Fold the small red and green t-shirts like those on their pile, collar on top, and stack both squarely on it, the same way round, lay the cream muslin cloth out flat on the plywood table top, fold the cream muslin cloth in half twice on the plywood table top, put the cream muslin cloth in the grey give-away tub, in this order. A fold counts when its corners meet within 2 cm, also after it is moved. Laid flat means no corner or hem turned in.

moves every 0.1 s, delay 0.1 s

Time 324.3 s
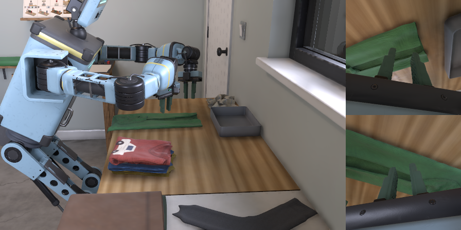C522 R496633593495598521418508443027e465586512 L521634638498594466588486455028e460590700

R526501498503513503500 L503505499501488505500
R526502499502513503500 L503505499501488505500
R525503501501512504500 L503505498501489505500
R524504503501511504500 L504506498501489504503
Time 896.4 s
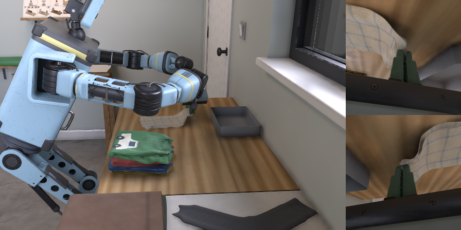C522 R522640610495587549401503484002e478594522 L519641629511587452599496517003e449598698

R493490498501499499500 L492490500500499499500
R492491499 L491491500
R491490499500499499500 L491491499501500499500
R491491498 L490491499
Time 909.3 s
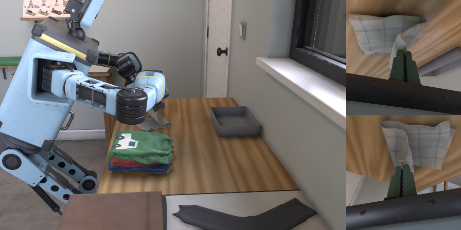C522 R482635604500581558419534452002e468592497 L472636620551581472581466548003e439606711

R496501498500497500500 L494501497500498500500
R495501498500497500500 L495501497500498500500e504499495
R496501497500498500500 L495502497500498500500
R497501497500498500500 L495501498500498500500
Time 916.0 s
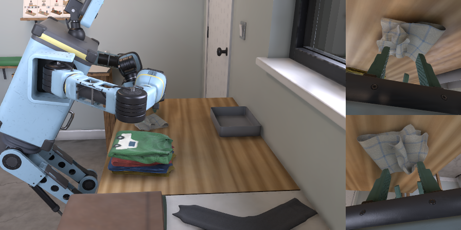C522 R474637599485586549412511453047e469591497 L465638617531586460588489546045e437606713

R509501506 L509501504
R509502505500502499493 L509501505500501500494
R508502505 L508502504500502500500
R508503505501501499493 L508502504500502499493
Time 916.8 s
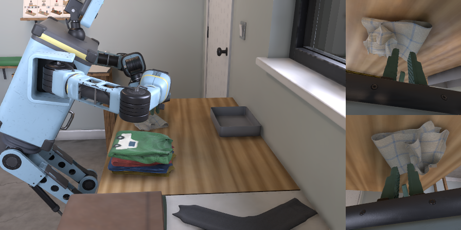C522 R481639604489586550410513457016e471592501 L472640620532586460590487542018e435606716

R504506503 L503505502e499498502
R503507502501501499500 L503506501501501499497
R502509501 L502507501
R501510500501500499490 L501510501500500499495
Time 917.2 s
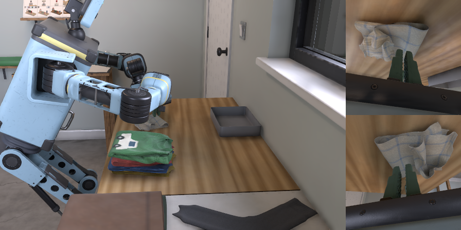C522 R482642605491586551410514459010e471594502 L473643621532586460590485541005e434606716

R501512501 L501512501
R501512501500500499500 L501512500500500499500
R499512500e500502500 L498511499501500499500
R497512498501500498500 L496510498501500498500
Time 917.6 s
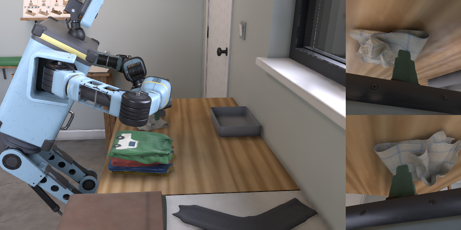C522 R482647605491586551410516459000e470596502 L473648621533586460590484541000e433609716

R494507496 L493507496
R492503496 L492503495
R491501495 L491501495
R489501494 L490501495
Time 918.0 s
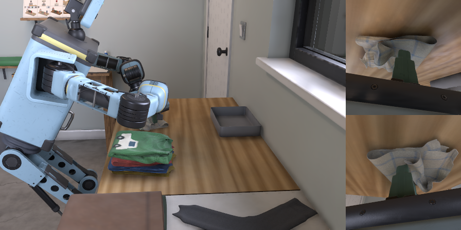C522 R479650603493585552411517459000e469597499 L469649619534585461590483541000e433611715

R488501493 L489501494
R488500493 L489501494
R488500493 L488501494
R488500494 L489501494
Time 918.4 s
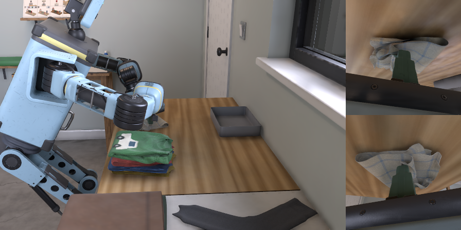C522 R474650600493585552411518459000e467597496 L465650617534585461590483541000e433613714

R488500494 L489501494
R489501494500500501500 L490502495500500501500
R489501494 L490502495
R489501494499500501500 L490501494500500501500
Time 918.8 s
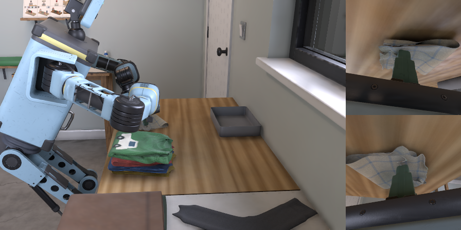C522 R469650598492585552410517459000e465598493 L460650614534585460590483541000e434615712

R489500494 L489501494
R489500494 L489500494e503501496
R488500494500500501500 L489500494500500501500e504500495
R488500493 L489500494
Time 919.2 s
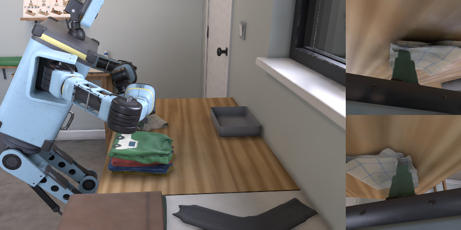C522 R464650595491585551410516459000e463598490 L455651612533586460590484541000e435616709

R490500494499500501500 L490500495499500501500
R492500496499500501500e499496497 L491500495
R494499497 L494500497
R497498498 L497499498
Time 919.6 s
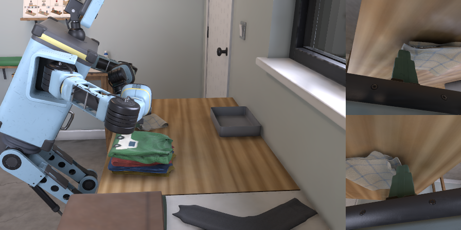C522 R460650593491586551410514459000e462597489 L452650610532586460590486541000e436617708

R498496499500500501500 L498497499500500501500
R499494500 L499495499
R499492499 L499493499
R499491499 L499491499
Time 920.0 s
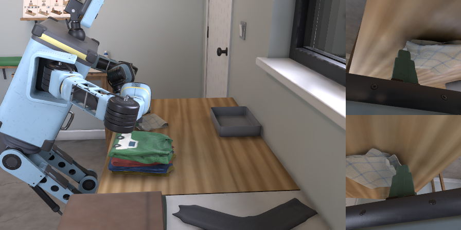C522 R460647593490586551410514459000e462595488 L451649609531586460590487541000e437616707

R499490499499500501500 L499490500
R500490500 L499490500500500501500
R500490501 L500491500
R499491500 L500491500
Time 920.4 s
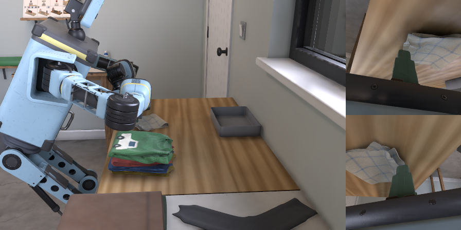C522 R460643593489586550410512459000e462593488 L451644609530586459590487541000e438614706

R500494500
L500498500
R500500500
hold
R500500500 L501500500
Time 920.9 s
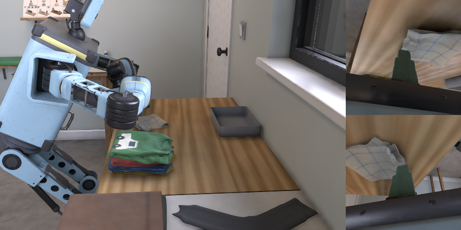C522 R459642593489586550410512459000e462593488 L451643609530586459590487541000e439613706

R503500500 L504500501499500501500
R506500500500500501500 L507500502
R508500500 L510500502499500501500
R509501499499500502500 L511500502499500501500
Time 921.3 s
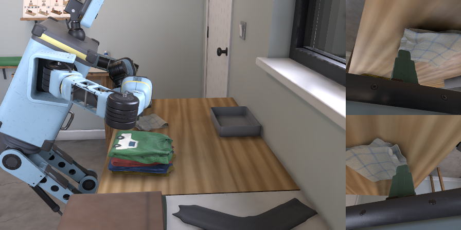C522 R462642593488586550410512459000e462593488 L453643610529586458590489541000e438613707

R509502499 L511500503499500502500
R509502499499500501500 L512499503499500502500
R509502499499500502500 L513499503499500502500
R509502499 L513500503499500502500e500494504
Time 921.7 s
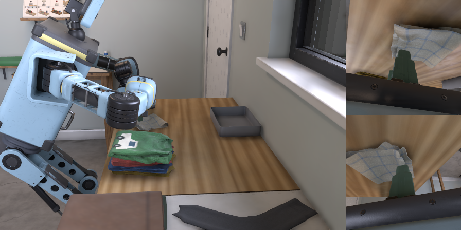C522 R466642592486586549409508459000e463593489 L459643611527586457591492541000e437612709

R509503500499500502500 L513501504499500502500
R509504500499500502500 L514500504499500502500
R508505500499500502500 L514501504499500502500
R507505499499500502500 L514503504499500502500
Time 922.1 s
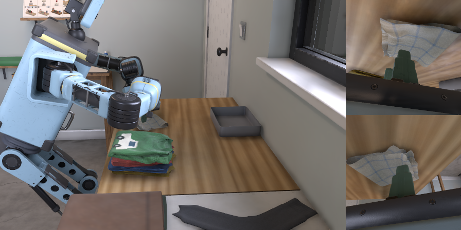C522 R469644592483586547409505459000e464594490 L465643613524587456591495541000e437610711

R506506500499500502500 L514505504499500502500
R506508501499500502500e503500504 L514507505499500502500
R505509500499500502500 L512508504499500502500
R504508500499500502500 L508509503
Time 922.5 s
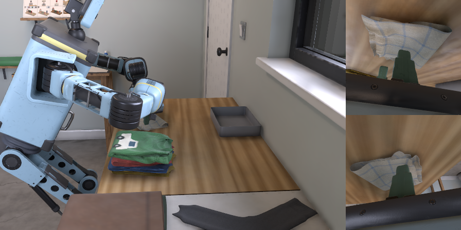C522 R472647592481587546409502459000e465594492 L471646615522587455591499541000e436611712

R502508500 L505509502500500501500
R501508500 L503509502
R500508500 L502509501
R500506500 L501509500
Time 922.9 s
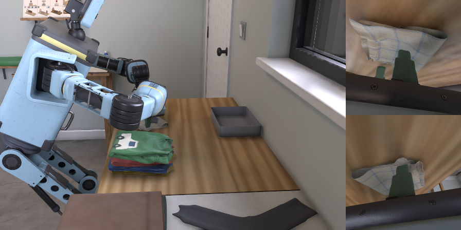C522 R472651592480587546409501458000e465596492 L472650615521587455591500541000e435613712

R500503500
L500502500
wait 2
R500501499 L500501500
R500503499 L500504500
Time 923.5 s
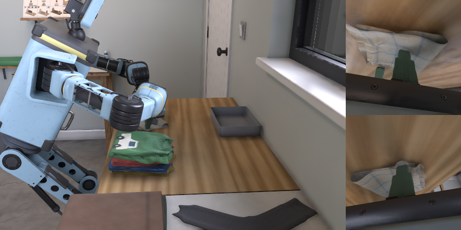C522 R472651592480587546409501458000e465596492 L472651615521587455591499541000e435614712

R500504500 L500505499
R500503501 L501504499
R500502501
R500502500 L500501500
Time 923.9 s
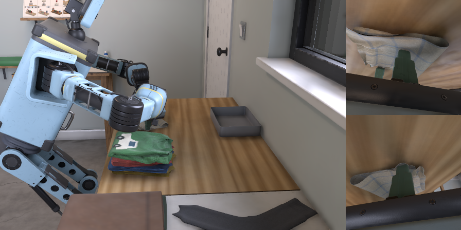C522 R472653592480587546409501458000e465597493 L473653615521587455591500541000e435615711

L500501499
R500501501
R500501501 L500501499
R499502501
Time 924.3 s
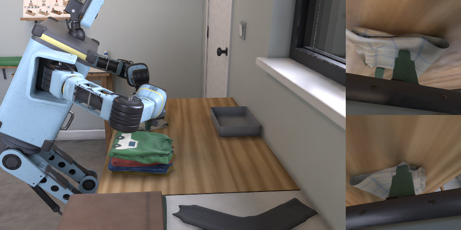C522 R472653592480587546409501458000e465597493 L473653615521587455591499541000e435615711

L500502500
R498502500
R496502499 L500501500
R495501498
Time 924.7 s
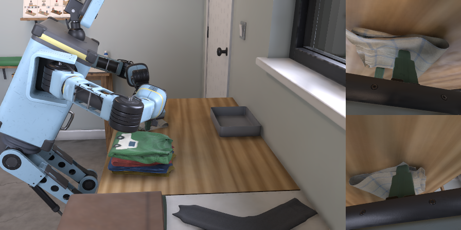C522 R472653592480587546409501458000e464597493 L473654615521587455591499541000e435615711

R495501498
R495502499
R496502499
R496501499
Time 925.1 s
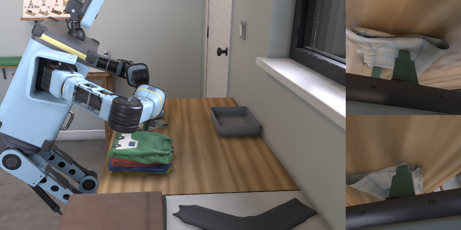C522 R470653592480587546409501458000e464597492 L473654615521587455591499541000e435615711

R495501499
R496501499
R497501499
hold
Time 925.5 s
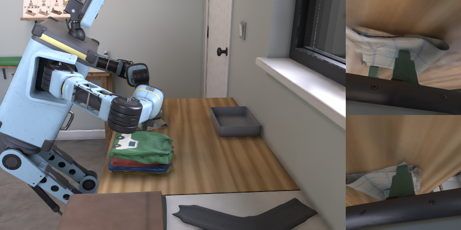C522 R469653591480587546409501458000e463597491 L473654615521587455591499541000e435615711

hold
R500502500
hold
L501502500
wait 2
R500498499
R500495498499500501500
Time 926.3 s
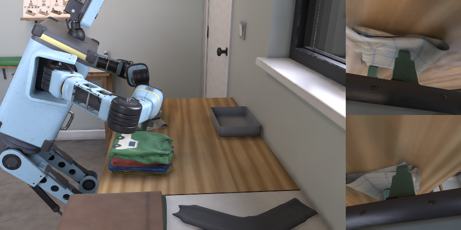C522 R468653591480587546409501458000e463597491 L473654615521587455591499541000e435615711

R501492498
R501491498500500501500
R501490497
R501490497
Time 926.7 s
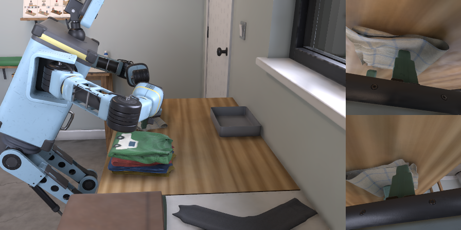C522 R468649590479587545409499458000e463596490 L473654615521587455591500541000e435615711

R501490497
R501490496
R501492496
R500494497
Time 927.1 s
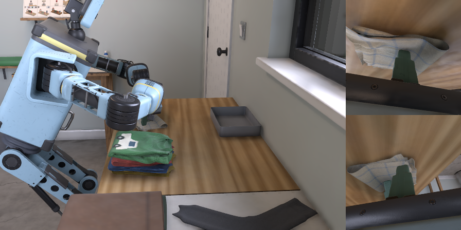C522 R469645588479587545409499458000e462594489 L473654615521587455591500541000e435615711

R500497498
hold
R501500500
hold
hold
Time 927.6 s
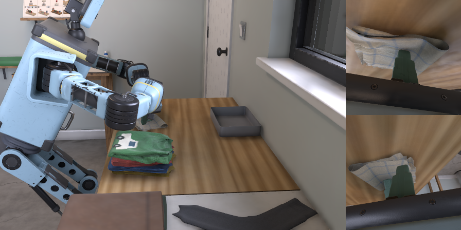C522 R469644588479586545409499458000e462594488 L473654615521587455591500541000e435615711

hold
R499500502 L500499500
R499499504 L499496501
R498499505 L499493502499500500500
R497499505 L498491503
